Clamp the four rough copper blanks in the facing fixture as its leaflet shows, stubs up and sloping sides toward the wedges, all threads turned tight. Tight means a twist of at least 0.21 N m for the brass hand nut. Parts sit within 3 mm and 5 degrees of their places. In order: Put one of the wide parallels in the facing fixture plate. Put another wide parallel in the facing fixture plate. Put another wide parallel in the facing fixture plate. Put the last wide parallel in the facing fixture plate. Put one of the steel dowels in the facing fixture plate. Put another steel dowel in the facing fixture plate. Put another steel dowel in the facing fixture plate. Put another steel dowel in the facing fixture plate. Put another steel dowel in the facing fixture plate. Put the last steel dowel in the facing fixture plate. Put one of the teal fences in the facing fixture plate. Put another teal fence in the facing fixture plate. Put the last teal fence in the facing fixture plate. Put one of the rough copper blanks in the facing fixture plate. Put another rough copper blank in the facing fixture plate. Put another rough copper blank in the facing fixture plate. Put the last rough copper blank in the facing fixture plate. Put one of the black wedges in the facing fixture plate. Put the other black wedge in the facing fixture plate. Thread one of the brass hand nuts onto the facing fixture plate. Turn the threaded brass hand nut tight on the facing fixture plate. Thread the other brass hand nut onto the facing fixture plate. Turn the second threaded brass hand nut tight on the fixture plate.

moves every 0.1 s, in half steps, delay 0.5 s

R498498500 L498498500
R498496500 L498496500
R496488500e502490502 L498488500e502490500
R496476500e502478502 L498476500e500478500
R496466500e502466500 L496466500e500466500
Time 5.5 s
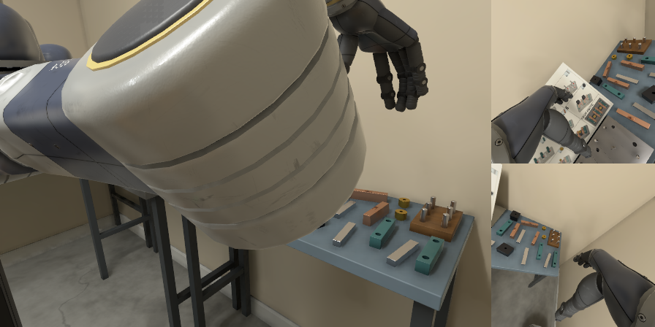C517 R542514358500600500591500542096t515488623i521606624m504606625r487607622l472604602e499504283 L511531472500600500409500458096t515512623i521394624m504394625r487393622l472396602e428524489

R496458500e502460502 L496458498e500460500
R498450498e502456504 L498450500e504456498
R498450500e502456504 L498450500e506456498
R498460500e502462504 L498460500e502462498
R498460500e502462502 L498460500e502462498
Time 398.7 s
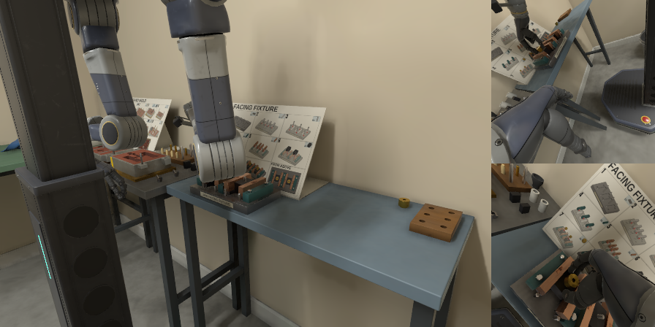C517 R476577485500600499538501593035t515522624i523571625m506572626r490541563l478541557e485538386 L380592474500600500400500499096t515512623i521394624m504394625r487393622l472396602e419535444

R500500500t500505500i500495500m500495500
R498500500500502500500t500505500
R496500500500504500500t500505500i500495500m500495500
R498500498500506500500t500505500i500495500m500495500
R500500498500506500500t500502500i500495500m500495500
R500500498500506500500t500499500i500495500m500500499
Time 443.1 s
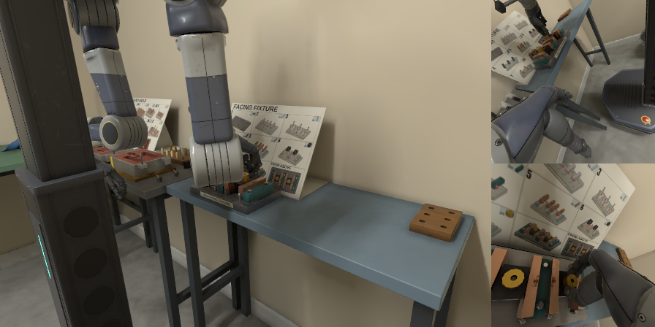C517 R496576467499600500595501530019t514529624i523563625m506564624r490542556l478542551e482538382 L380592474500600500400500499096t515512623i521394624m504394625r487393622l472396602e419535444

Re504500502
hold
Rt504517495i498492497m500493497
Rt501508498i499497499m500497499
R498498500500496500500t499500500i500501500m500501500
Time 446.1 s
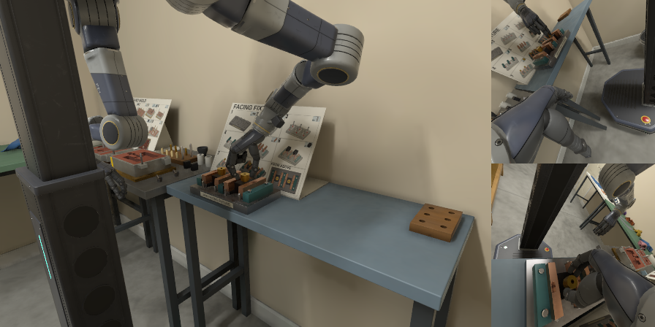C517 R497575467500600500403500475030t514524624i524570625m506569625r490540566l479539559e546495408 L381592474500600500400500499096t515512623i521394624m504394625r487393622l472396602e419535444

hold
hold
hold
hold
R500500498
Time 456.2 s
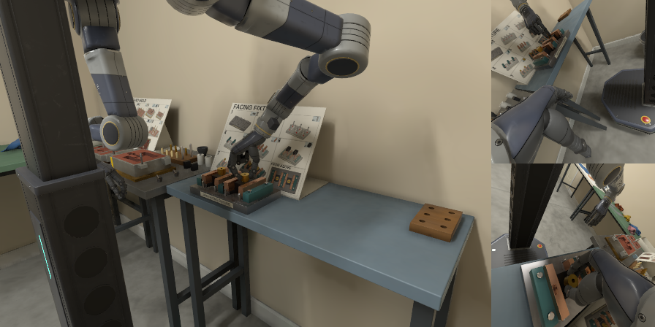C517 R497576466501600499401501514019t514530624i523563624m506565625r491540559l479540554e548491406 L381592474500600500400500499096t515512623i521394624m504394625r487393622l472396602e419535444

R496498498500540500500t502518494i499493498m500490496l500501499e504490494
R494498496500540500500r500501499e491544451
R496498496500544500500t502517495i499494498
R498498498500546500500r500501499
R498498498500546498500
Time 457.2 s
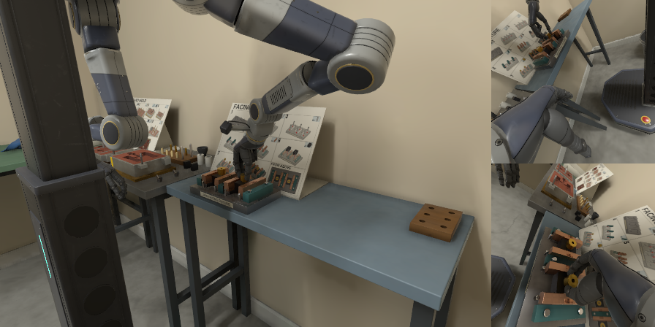C517 R496576467499600500460500592019t515530624i523563625m506565625r490542556l478542551e548497383 L381592474500600500400500499096t515512623i521394624m504394625r487393622l472396602e419535444

R500498502500606500500
R502498502500606500500e389548556
R502498500498606498500
R500498498498598498500
R498498496498560500500
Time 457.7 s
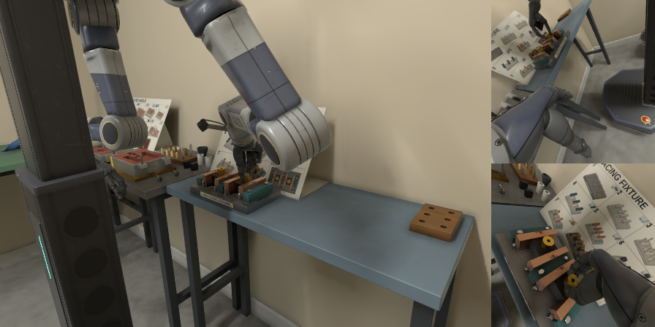C517 R496576467500600500534500594019t515530624i523563625m506565625r490542556l478542551e518525368 L380592474500600500400500499096t515512623i521394624m504394625r487393622l472396602e419535444

R498498496498520500500
hold
R498498496498500500500
hold
Rt500517495m500492497
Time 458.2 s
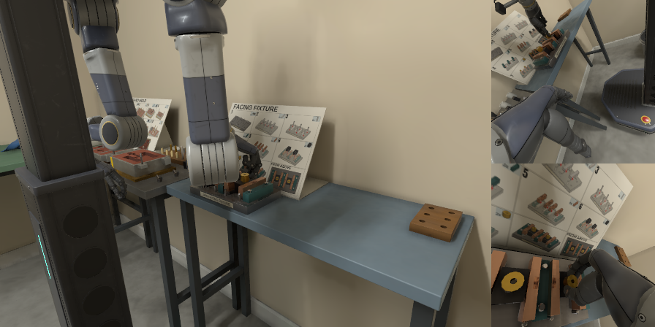C517 R496576468500600501596500528019t516529624i523562624m505564625r490543556l478542551e484538381 L380592474500600500400500499096t515512623i521394624m504394625r487393622l472396602e419535444

hold
hold
hold
R500496496
hold
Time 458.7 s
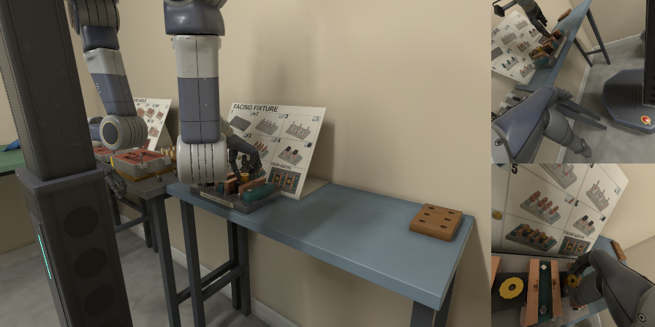C517 R496576468500600500597500525019t516530624i523563624m505564625r490543556l478542551e479538383 L380592474500600500400500499096t515512623i521394624m504394625r487393622l472396602e419535444

Rt499515495i500495498
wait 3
Rt499517495i499494499m500491496
Re490500499
hold
Re482498499
Rt498514495e472496498
Rt498513496i499496499m500492497e462496498
R500496498t498512497e452494497
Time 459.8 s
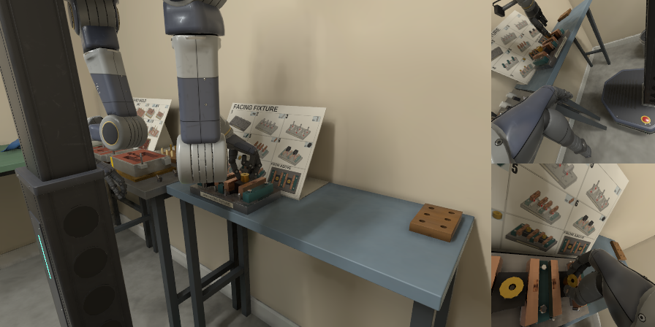C517 R496576467500600500597500525019t516530624i524563624m506564625r490543556l478542551e479538383 L380592474500600500400500499096t515512623i521394624m504394625r487393622l472396602e419535444

Ri499497499m500493497e440490499
Re432486500
Rt498511496i500497499e428482504
R500498496t499506498i500498499m500496498e440482505
Rt500501500i500499500m500499500e470488500
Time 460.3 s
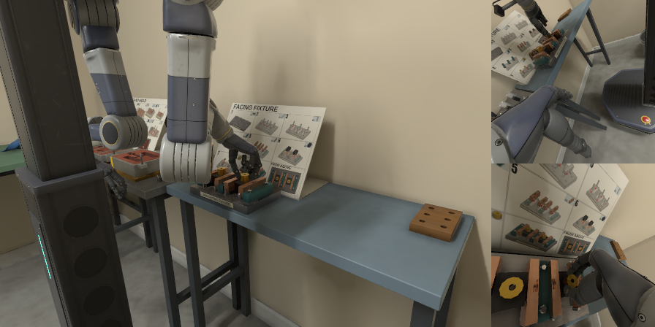C517 R496576468500600500597500525019t516530624i524563625m506564625r490543556l478542551e473537383 L380592474500600500400500499096t515512623i521394624m504394625r487393622l472396602e419535444

R498498498500486500500t500499500i500501500m500501500e489494489
R498498498500452502500t500498500i500502500m500502500e480490467
R498500496500426502500t499496500i500504500m500504500e485490451
R498500496502414500500t499496500i500504500m500504500
R498498496502410500500i499503500
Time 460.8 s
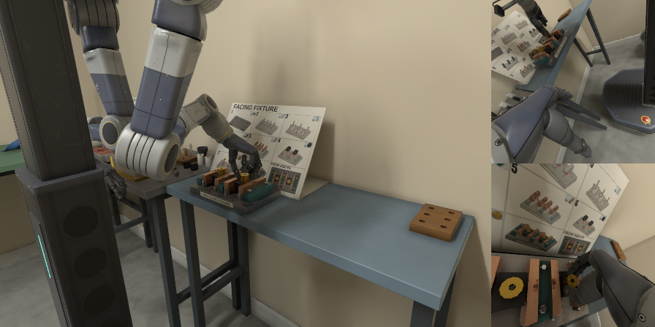C517 R496576467500600500597500525020t516529624i524563625m506565625r490543556l478542551e455533383 L380592474500600500400500499096t515512623i521394624m504394625r487393622l472396602e419535444

R500498496500410498500
R502500498500410498500t500499500i499500500r500499502l500499501
R502498500500408500500i501500500r500497503l501498503
R500498498500404502500i501500500r500497504l501497504
R500500496500402502500r500499506l501499505
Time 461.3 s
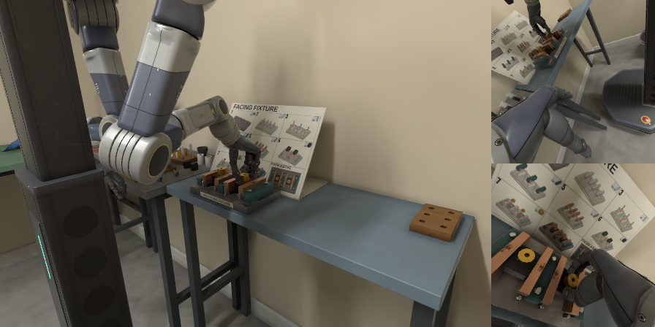C517 R496576467499600500568501574029t516525625i524568625m506570625r490543556l478542551e453531375 L380592474500600500400500499096t515512623i521394624m504394625r487393622l472396602e419535444

R500500496500404502500
R500500496500404502500r500499503l500500503
R500502496500404502500r500500502
R500502496498404500500r500500502l500500502
R500500496498404500500
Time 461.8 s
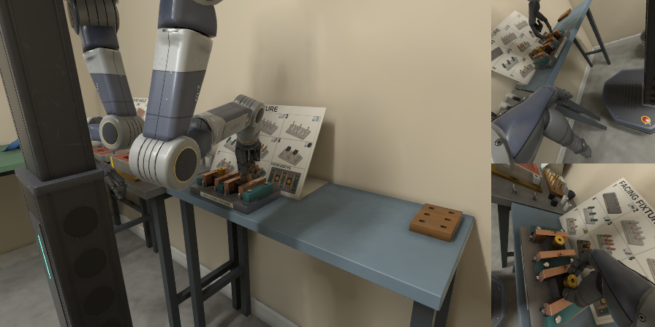C517 R496576467501600500486500599031t515524625i524569625m506570625r490540560l479539555e465535373 L380592474500600500400500499096t515512623i521394624m504394625r487393622l472396602e419535444

R502500494498404500500l500500501e589484561
R502500494498406500500r500500501
R504500496498438500500
R500500498498476502500
hold
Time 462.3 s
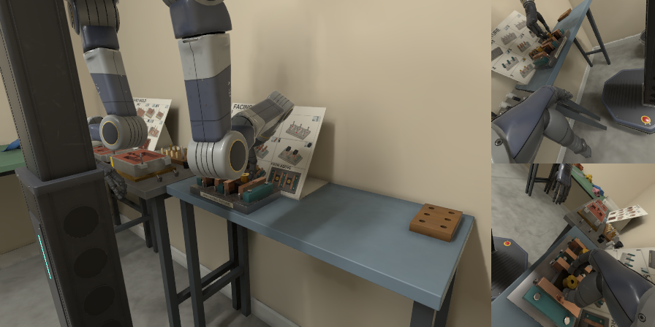C517 R496576467501600501413500549031t515524625i524569625m506570625r490540565l479539559e486538388 L380592474500600500400500499096t515512623i521394624m504394625r487393622l472396602e419535444

hold
hold
hold
hold
R500500500
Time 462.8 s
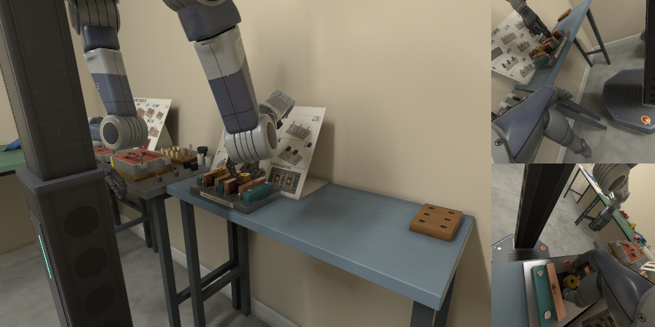C517 R496576467500600500400500494031t515524625i524569625m506570625r490540566l478539559e502534400 L381592474500600500400500499096t515512623i521394624m504394625r487393622l472396602e419535444

hold
R500500498
hold
hold
Rt500506500i500496500m500495500
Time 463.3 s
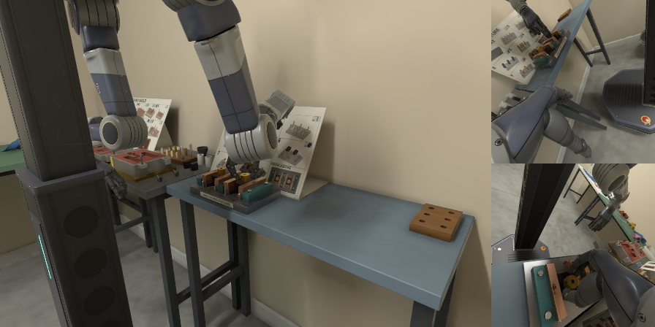C517 R497576467500600500400500495031t515524625i524569625m506570625r490540566l478539559e502534401 L380592474500600500400500499096t515512623i521394624m504394625r487393622l472396602e419535444

R498500498500502500500
R498500498500504500500m500495500
Rt500501499i500501500m500499499
R500500498502502498500t500509497i499498499m500496498r500500499l501500499
R500500498502510498500t501518494i499493498m500492496r500500497l501500497
R498498498500546500500t502522493i499490498m500489496
R496498500500584500500i499492498r500500497
R496498500500602500500m499488496r500500497l500500498
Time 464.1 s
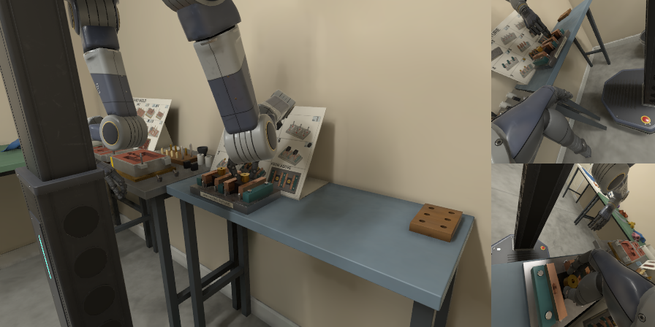C517 R497576467500600500400500496023t515528625i524566625m506566626r490540566l478539559e502534400 L380592474500600500400500499096t515512623i521394624m504394625r487393622l472396602e419535444

R496498500500604500500r500500497l500500498
R496498500500604500500r500500497l501501498
R498500502500604498500r500500497l501501498
R498500502500604498500
R498498500502602498500r500501497l500500498
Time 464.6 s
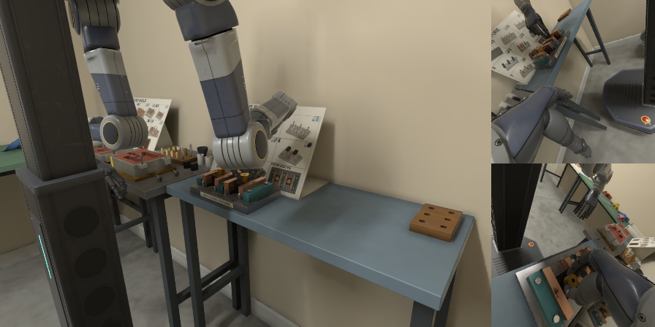C517 R497576467500600500405500530019t516531624i524563625m507566625r490540563l479539557e494537393 L381592474500600500400500499096t515512623i521394624m504394625r487393622l472396602e419535444

R500500500500598498500e426478466
R500500500500594500500e429478488
R500500500500592500500t500519494r499501499l500501499
R500500500500590498500e447482517
R500500500500592498500
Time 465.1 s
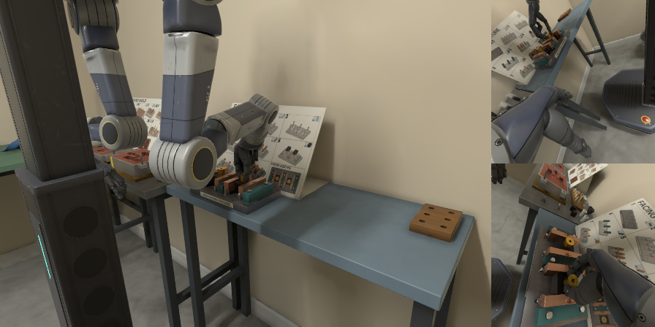C517 R496576467500600499474501597018t516531624i523563624m505565625r491540559l479540553e470536377 L380592474500600500400500499096t515512623i521394624m504394625r487393622l472396602e419535444

R502500500500598500500t499518494m500489496r500502499l500501499
R502498500500584500500e473492555
R502498498500544498500t499517494i499494498m500490496
hold
Rt499511497i500497499m501492497
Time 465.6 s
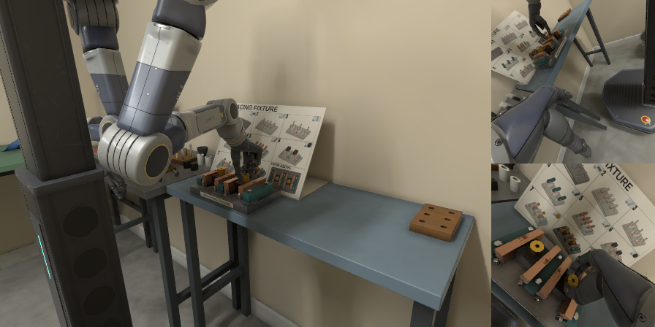C517 R496576467499600500560501580018t517531624i523563624m505565625r490541557l479541552e452531374 L380592474500600500400500499096t515512623i521394624m504394625r487393622l472396602e419535444

Rt499510497i500498499m501493497
hold
R502498498
hold
Rt500508498m500495498
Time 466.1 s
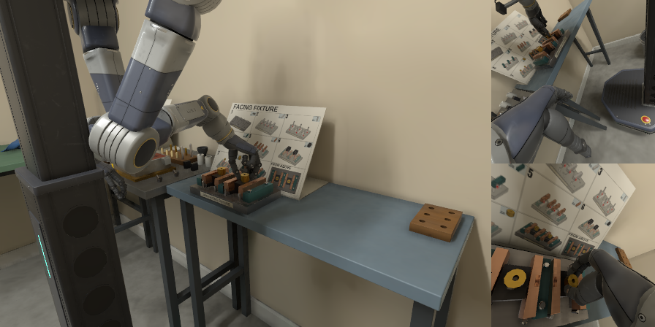C517 R496576468500600500593500536018t515531624i523563624m505566625r490543556l478542551e445529383 L380592474500600500400500499096t515512623i521394624m504394625r487393622l472396602e419535444

Rt500501500i500499500m500499500
R500500498500482500500t500499500i500502500m500501500
R498500496500444500500t500498500i500503500m500503500
R498500496500414502500t499497500i500504500m500504500
R500500496500406502500
R500498498500408500500
R500498498500410500500t500498500r500499501l500500501
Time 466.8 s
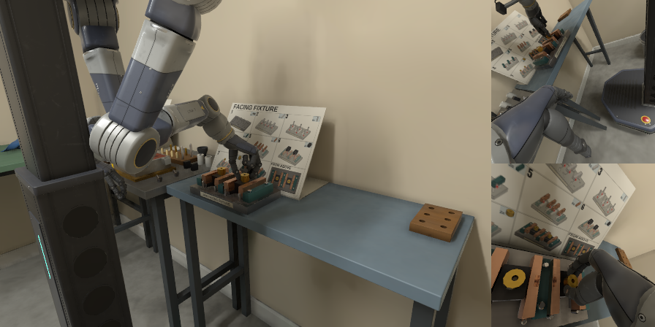C517 R496576468500600500593500538021t516529624i524563624m507566625r490543556l478542551e446529383 L380592474500600500400500499096t515512623i521394624m504394625r487393622l472396602e419535444

R500498498500410500500r500498504l500499503
R500500498502406500500i500501501
R498500498500400502500t500499500i500502501r500498504l501498505
R498500498500400502500r500499505l500499503
R500500496500404502500l500500503
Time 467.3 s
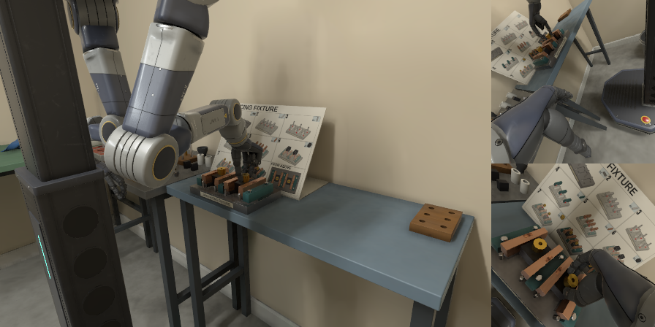C517 R496576467500600499538501593028t515526624i524567624m507570625r490543556l478542551e457532372 L380592474500600500400500499096t515512623i521394624m504394625r487393622l472396602e419535444

R500500496500438502500r500501503l500500502
R500502496498478502500r500500502
R498502494498496500500r500500502l500500501
Rl500500501
Rt500503500i500497500m500496500l501499502
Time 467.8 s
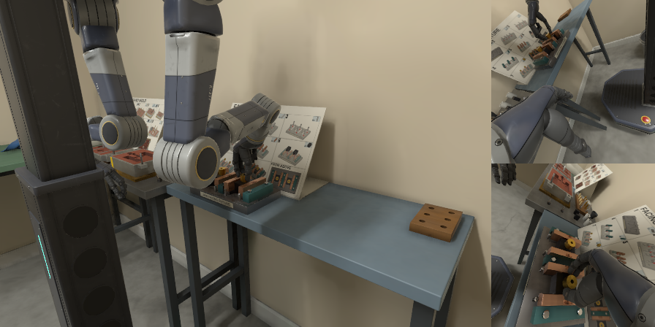C517 R496576467501600501450500587030t515524624i524569625m507570625r490540562l478540556e473537379 L380592474500600500400500499096t515512623i521394624m504394625r487393622l472396602e419535444

Rt500505500i500496500m500494500
R500502498500502500500i500496500
Rt500502500i500496500m500494500
R498500498500504500500t499499500i500496500m500499500
Ri500495500
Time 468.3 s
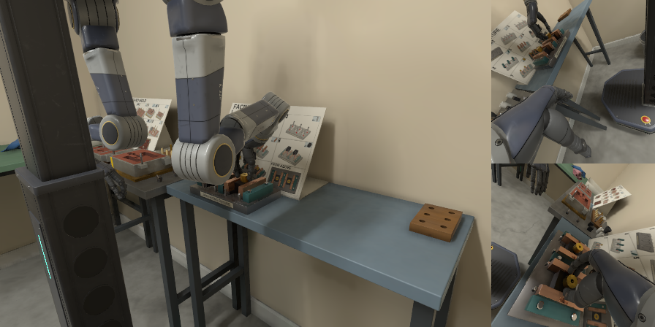C517 R496576467500600500434500575030t515524624i524569625m507570625r490540566l478540558e480538384 L380592474500600500400500499096t515512623i521394624m504394625r487393622l472396602e419535444

R498500498500506500500t500505499i499499500m499496499
R500500498500532500500t502518495i499494498m499490496r500500498l500500498
R500500498500562500500t503526492i498491497m499487495r500500497
R500498500500576500500i498490496l501500497
R498498500500576500500m499487495r500500497e438486465
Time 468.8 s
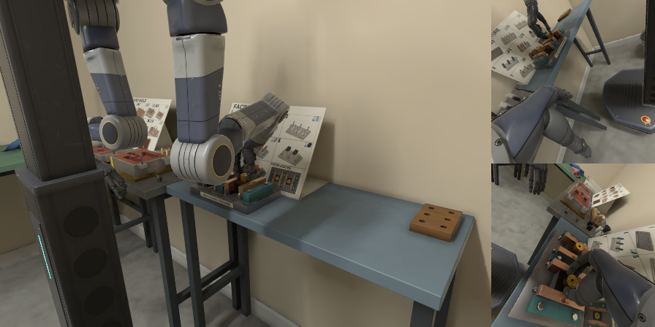C517 R496576467500600500436500577023t515526625i524563625m507565626r490540566l479539560e479538383 L380592474500600500400500499096t515512623i521394624m504394625r487393622l472396602e419535444

R500498500500550500500r500500497l501501497
Rt503523492i499489497m500486494r500500497
Rt504527490i499488496m500484493r500500497l500500498
Rt504530488i498487495m500483492r500500497l500500498
R500498498500502498500t503524491i498490496m499486494l500500498
